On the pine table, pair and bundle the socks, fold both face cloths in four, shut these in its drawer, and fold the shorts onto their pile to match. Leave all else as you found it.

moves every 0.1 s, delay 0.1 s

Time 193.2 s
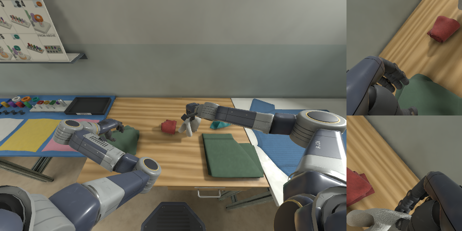C549 R523639370496599514468485593003t510528623i521544623m506548626r487547622l472549609e600571299 L427637336503600507458508410040t515481624i521426626m504426625r487425622l473423609e475616282 E500549

R510497524508507501500
R511497527508509502500
R511498527509509502500e493515501
R509499526509509501500
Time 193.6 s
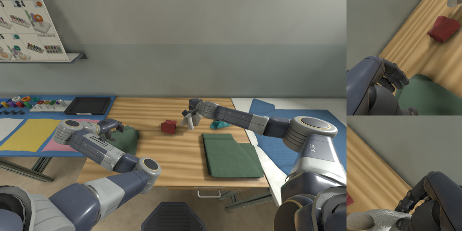C549 R528639382495597526479474594003t510528623i521544623m506548626r487547622l472549609e599577299 L427637336503600507458508410040t515481624i521426626m504426625r487425622l473423609e475616282 E500549

R507499524509509501500
R506499522509509502500
R505500521509508502500
R503502521508506501500
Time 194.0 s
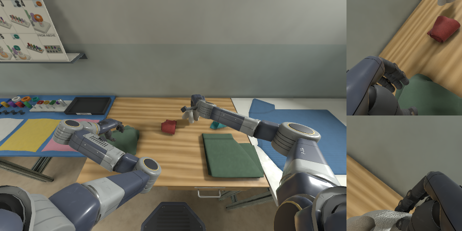C549 R531638394497592539493461592002t510529623i521544623m507548626r487547622l472549609e594584299 L427637336503600507458508410040t515481624i521426626m504426625r487425622l473423609e475616282 E500549

R503503521506503500500e485508506
R502505521505502500500e484504508
R502507521505502500500
R501510518504502500500
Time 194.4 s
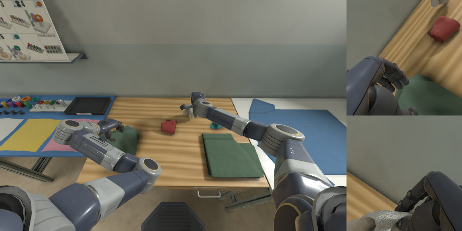C549 R532641405499588547498453588002t510529623i521544624m507548627r487548622l472549609e586590301 L427637336503600507458508410040t515481624i521426626m504426625r487425622l473423609e475616282 E500549

R501511515504502500500
R501510509505502500500
R500510503505502500500
R499510497
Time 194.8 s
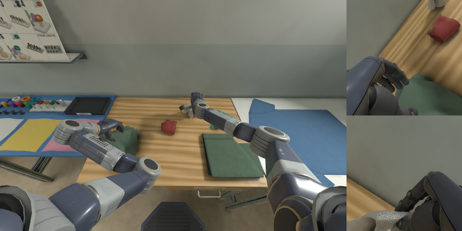C549 R533646410500585552500448585002t510529623i521544624m507548627r487548622l472549609e581594302 L427637336503600507458508410040t515481624i521426626m504426625r487425622l473423609e475616282 E500549

R500510492502500500500
R501509488503500500500
R500510485
R500511482502500500500e505511490
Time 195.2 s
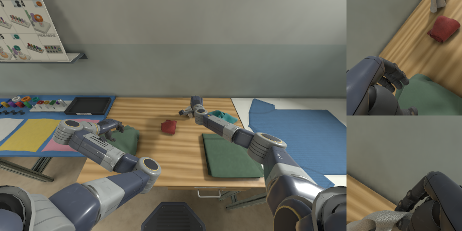C549 R533651407501583555500445583002t510529623i521544624m507549627r487548622l472549609e581599299 L427637336503600507458508410040t515481624i521426626m504426625r487425622l473423609e475616282 E500549

R500511481502500500500e505511489
R499511481502500500500e504512487
R500510481502500500500e504512487
R500510482502500500500e503511488
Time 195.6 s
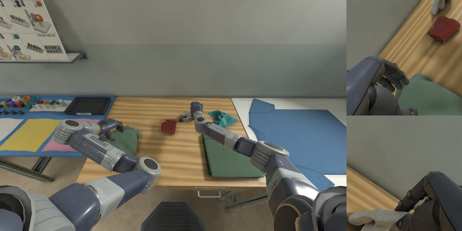C549 R533656398501582558500442582002t510529623i521544624m507549627r487548622l472549609e584606292 L427637336503600507458508410040t515481624i521426626m504426625r487425622l473423609e475616282 E500549

R500510484e502509489
R500510484501500500500e501508490
R499509484
R500509485501500500500
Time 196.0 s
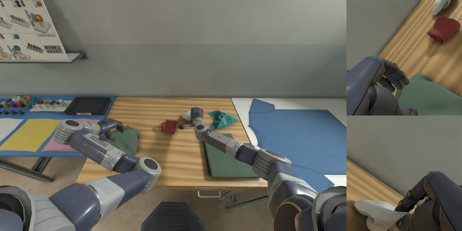C549 R533661391501581559500441581002t510529623i521544624m507549627r487548622l472549609e585610286 L427637336503600507458508410040t515481624i521426626m504426625r487425622l473423609e475616282 E500549

R499509485
R500509485501500500500
R500508485
R500508486501500500500
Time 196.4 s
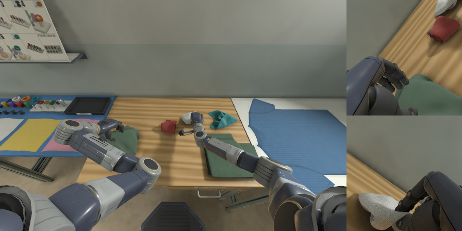C549 R533665386500580560500440580002t510529623i521544624m507549627r487548622l472549609e585613282 L427637336503600507458508410040t515481624i521426626m504426625r487425622l473423609e475616282 E500549

R500508487
R500507487
R500506488501500500500
R500506488e501503495
